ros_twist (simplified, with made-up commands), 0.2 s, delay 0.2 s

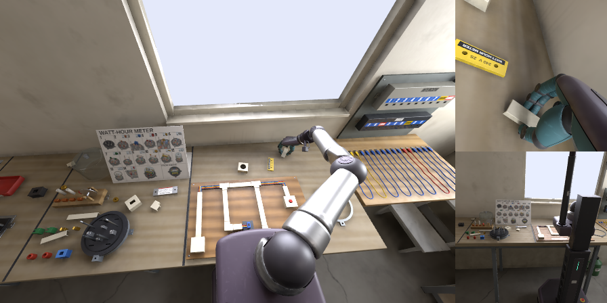R 643 -253 867, 0 0 -100, 52 85 0, 22, tips 15 26 125, 23 64 125, 6 63 126, -10 41 66, -21 39 60. Base. Head -4 51. Camera 19 146 1673, 63 -4 -77, -7 -100 0

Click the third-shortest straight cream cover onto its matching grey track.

twist: {linear: {x: -0.002, y: 0.005, z: 0.048}, angular: {x: 0.00, y: 0.00, z: -0.04}}
gripper: {position: 0.005}
thumb: {thumb_x: 0.006, thumb_y: 0.066, thumb_z: -0.016}
index: {index_x: -0.002, index_y: -0.010, index_z: -0.006}
middle: {middle_x: 0.000, middle_y: -0.032, middle_z: -0.012}
ring: {ring_x: 0.000, ring_y: 0.000, ring_z: -0.006}
little: {little_x: 0.001, little_y: 0.000, little_z: -0.008}
cmd_vel: {linear: {x: 0.000, y: 0.000}, angular: {z: 0.00}}
head: {pan: 0.00, tilt: 0.00}
